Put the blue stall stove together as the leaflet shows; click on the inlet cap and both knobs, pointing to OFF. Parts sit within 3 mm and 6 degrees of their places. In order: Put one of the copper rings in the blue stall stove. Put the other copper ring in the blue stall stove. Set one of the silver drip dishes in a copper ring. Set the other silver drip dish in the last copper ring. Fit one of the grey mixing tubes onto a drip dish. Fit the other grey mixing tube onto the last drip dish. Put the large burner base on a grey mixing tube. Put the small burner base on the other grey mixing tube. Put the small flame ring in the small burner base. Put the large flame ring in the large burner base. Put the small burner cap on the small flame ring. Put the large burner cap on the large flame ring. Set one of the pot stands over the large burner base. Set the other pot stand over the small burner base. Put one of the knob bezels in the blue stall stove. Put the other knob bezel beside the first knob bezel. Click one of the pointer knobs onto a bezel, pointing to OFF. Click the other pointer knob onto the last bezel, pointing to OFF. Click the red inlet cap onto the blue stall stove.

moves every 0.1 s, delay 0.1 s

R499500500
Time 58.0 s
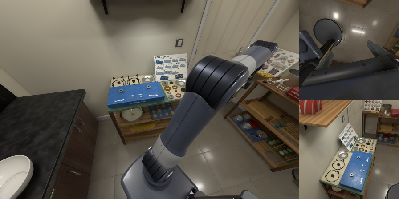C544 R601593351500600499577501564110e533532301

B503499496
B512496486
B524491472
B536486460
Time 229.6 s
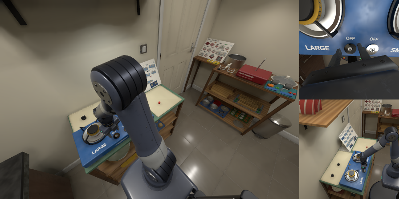C544 R436652333500600500555500583053e484531299

R460469522498522501500
R451482527498527502500
R447493529498529502500
R446499529499530502500
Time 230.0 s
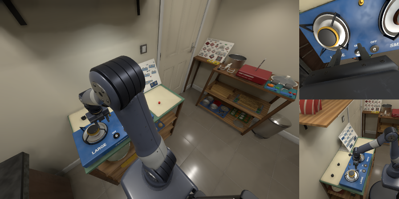C544 R418641343497600498581504559053e474535305

R446500530499530503500
R447505529499529503500
R448511530500529503500
R450521528501528503500
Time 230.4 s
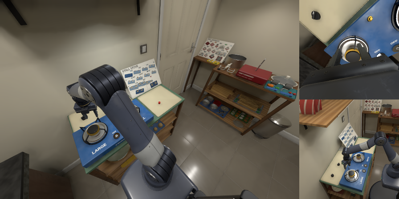C544 R394642356494600498598506518053e458548315

R453528526501526503500
R455531526501525503500
R455532526501525504500
R458531524501524504500
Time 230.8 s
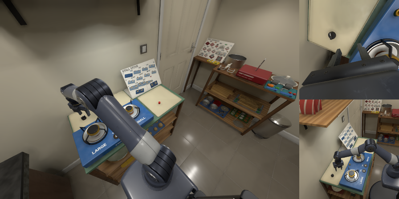C545 R373654368491600502597509478053e443568323

R461529523501522503500
R470522518501517502500
R482514511501510502500
R491506506501505501500
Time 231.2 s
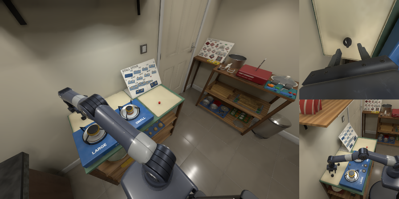C545 R358666376489599506586512451053e434590328

hold
hold
hold
hold
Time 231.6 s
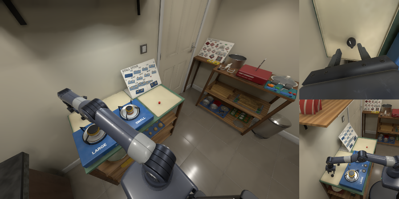C545 R357667377489599507585513449053e433592328

hold
R502499500
hold
R502498499
hold
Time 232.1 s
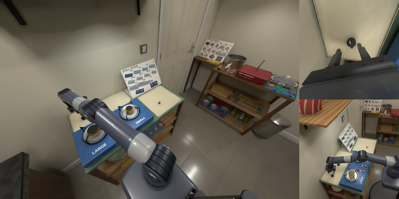C545 R357667377489599507585513449053e434591328

hold
hold
R502510500500500501469
R502521500
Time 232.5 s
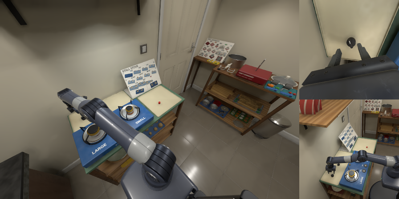C544 R357668377488599507585514449048e434591328

R502524501
R501519501
R501510500
hold
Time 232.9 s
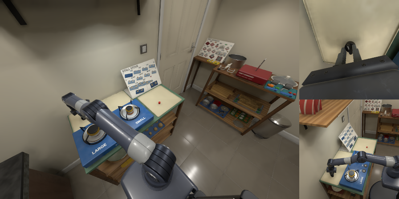C545 R357677377488599507585514449022e433595329

hold
R501500500500500500478
hold
hold
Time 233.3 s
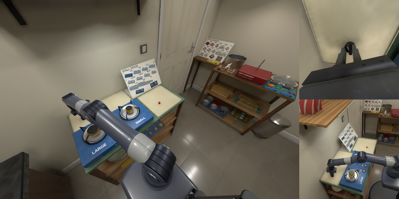C544 R357677377488599507585514449012e433596329

hold
R501501500
hold
R503496499
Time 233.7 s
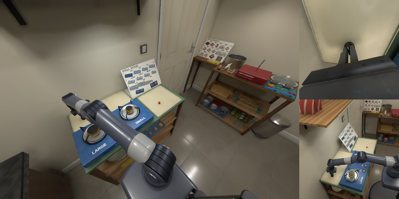C544 R357676377489599507585513449009e433595329

R505487497500498500500
R515475492500494500500
R529466484500488499500
R540461479499484498500
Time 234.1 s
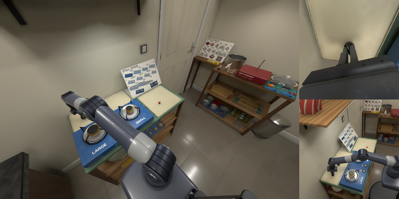C545 R364667373488599506590513458009e438580326

R544461476499482497500
R545462475499482497500
R545462475499482497500
R545462475499481497500
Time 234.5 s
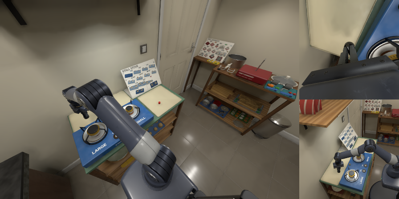C544 R382651363490600502598510483009e452555319

R546462475499481497500
R549469474499480497500
R553478471500478497500
R554489470500478497500
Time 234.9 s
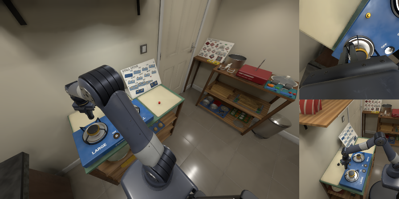C544 R403638351493600500599507513009e468539308

R556495470500477496500
R556502471500477496500
R556507470501477497500
R550518473501479498500
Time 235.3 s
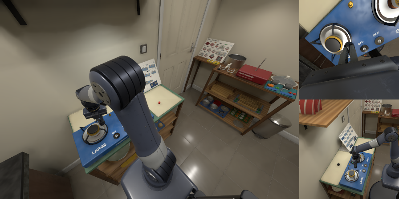C544 R427638338498600499589502546009e484530298

R542531478501482498500
R531533485500487498500
R521526490500492498500
R511515494500496499500
